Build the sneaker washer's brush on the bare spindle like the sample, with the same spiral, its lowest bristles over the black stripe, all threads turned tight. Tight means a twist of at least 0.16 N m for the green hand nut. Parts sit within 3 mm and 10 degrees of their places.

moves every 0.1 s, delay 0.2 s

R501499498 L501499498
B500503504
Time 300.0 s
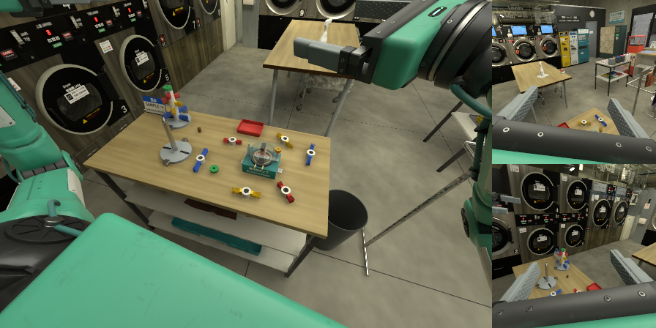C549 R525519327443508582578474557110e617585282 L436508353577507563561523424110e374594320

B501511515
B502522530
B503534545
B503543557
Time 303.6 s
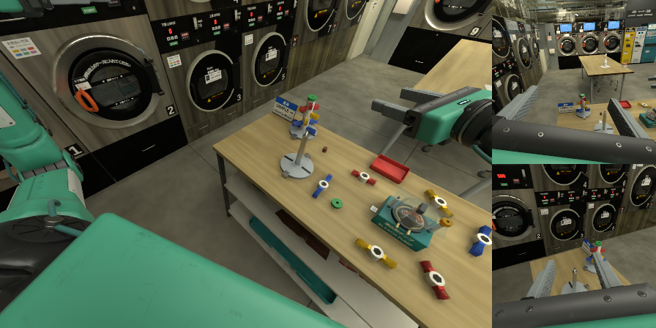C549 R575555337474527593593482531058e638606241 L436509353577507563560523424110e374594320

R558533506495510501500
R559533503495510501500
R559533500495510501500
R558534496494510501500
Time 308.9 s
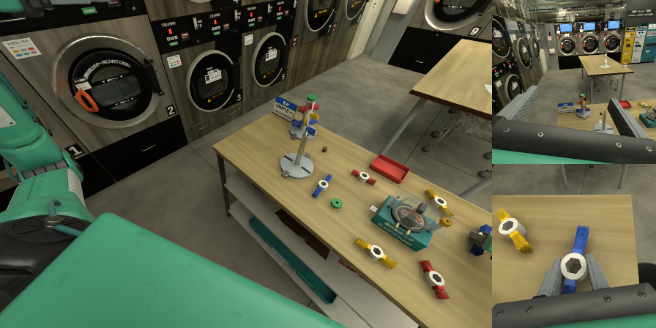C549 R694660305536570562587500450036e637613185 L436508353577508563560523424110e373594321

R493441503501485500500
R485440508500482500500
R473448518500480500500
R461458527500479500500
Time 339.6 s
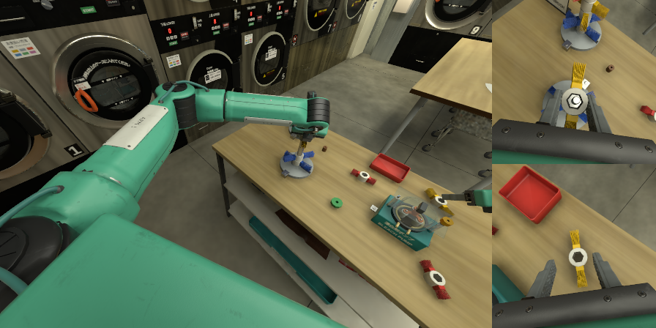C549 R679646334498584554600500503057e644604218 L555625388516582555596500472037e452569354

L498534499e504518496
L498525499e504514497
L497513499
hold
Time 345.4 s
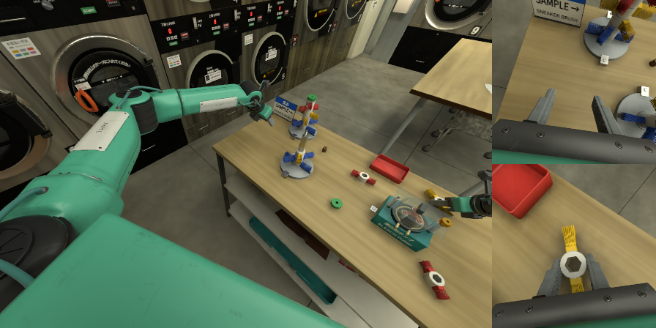C549 R680663338498584554600500503037e640610225 L522631426539584539571500430058e423571353

R497471500500497500500
R494456501500494500500
R481450506500492500500
R463455514500490500500
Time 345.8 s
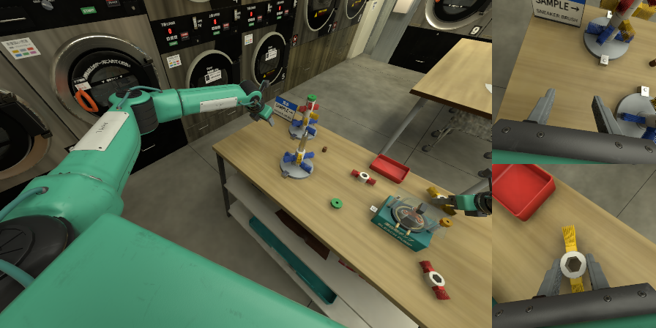C549 R680656338497584553600500506037e642606224 L522631426539584539571500430058e423571353

R448465521500489500500
R443471524500489500500e494502521
R441475525500489500500
R441478525500490500500
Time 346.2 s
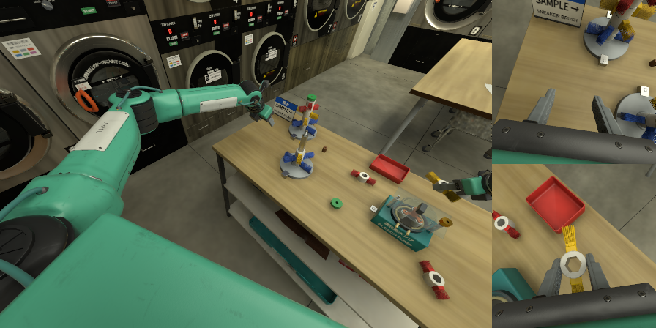C549 R664639345490585552598500520037e642603228 L522631426539584539571500430058e423571353

R440479525500490500500
R440480524500490500500
R440480525501490500500
R440481525501490500500
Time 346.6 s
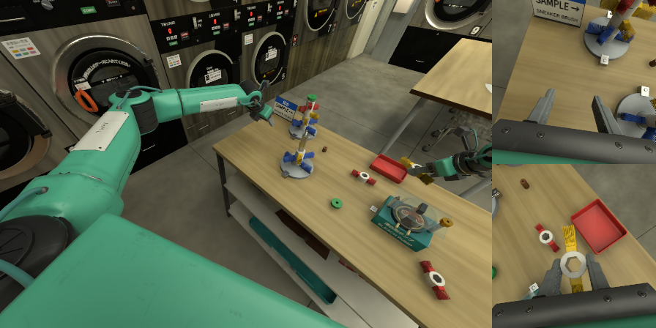C549 R640630356482585550594500534037e639603239 L522631426539584539571500430058e423571353

R440482525500490501500
R440482524500490501500e478500539
R440482524500491500500
R440482524500491500500
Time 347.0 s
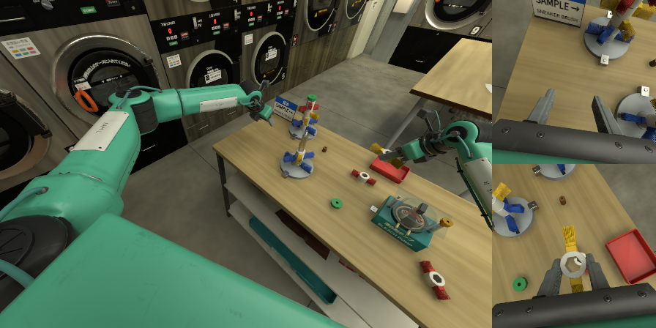C549 R615623366475584547588500547037e632603253 L522631426539584539571500430058e423571353

R441481525500490500500
R441482524501490500500
R442482524501491500500
R444483522500491500500
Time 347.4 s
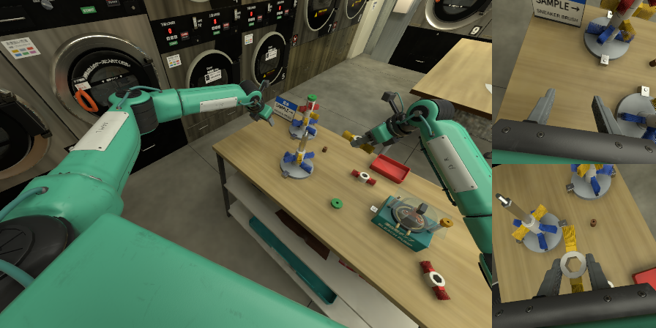C549 R590616377468585543581500559037e622600269 L522631426539584539571500430058e423571352

R454485518500493500500e470490531
R468490512500495500500
R483494506501497501500
R494496502
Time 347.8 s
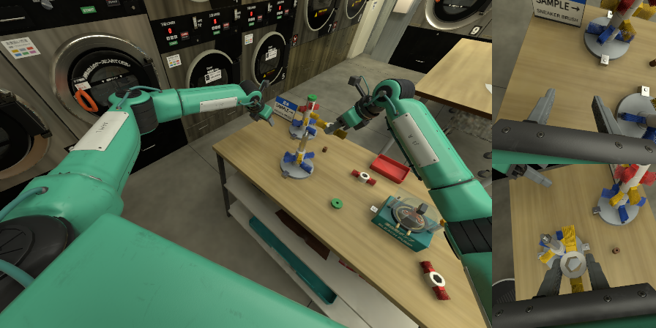C549 R570610386464585539574500568037e612596280 L522631425539584539571500430058e423571352

R499498499
R500499498500500500500
R500499498
R497499499
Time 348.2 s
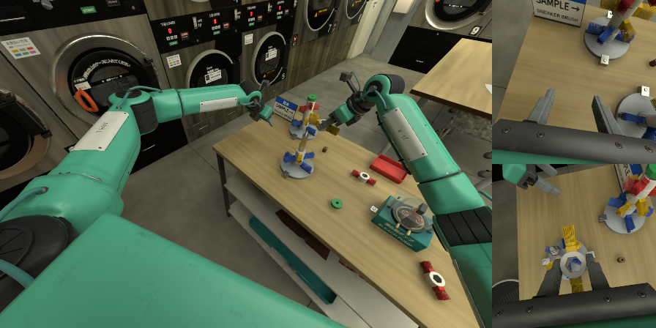C549 R566609387463584539572500569037e611595281 L522631426539584539571500430058e423571352

R491498499
R481499498
R471499498
R470505498
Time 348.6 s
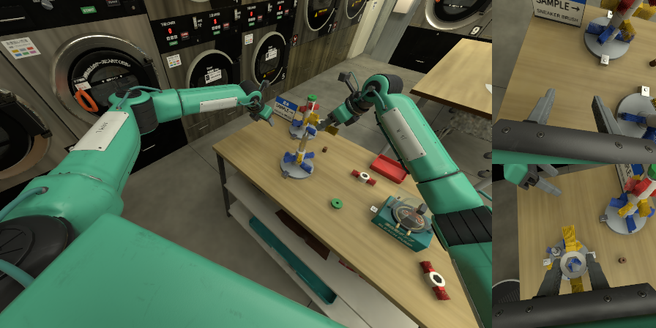C549 R562609387463584539572500569037e609595282 L522631426539584539571500430058e423571352

R479514499
R490521499
R498523499
R500527498
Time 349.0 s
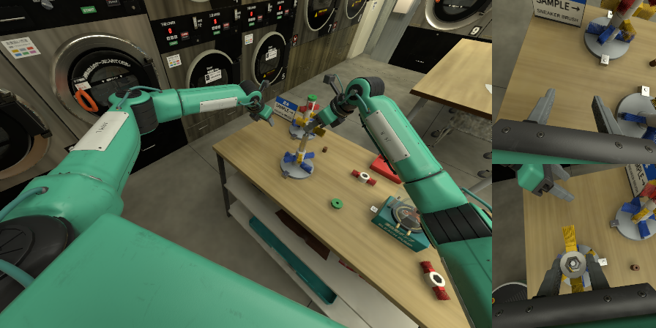C549 R554613387463584539572500569037e606598283 L522631426539584539571500430058e423571352

R501533498
R500538499
R500534499e492517495
R500528499
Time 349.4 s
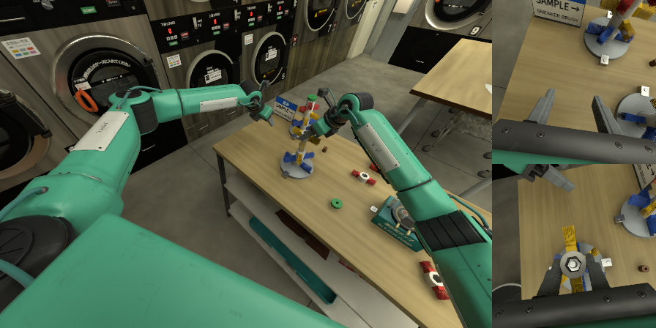C549 R553627387463584539572500569037e605604281 L522631426539584539571500430058e423571352

R500520499500501500500
R500511499
hold
hold
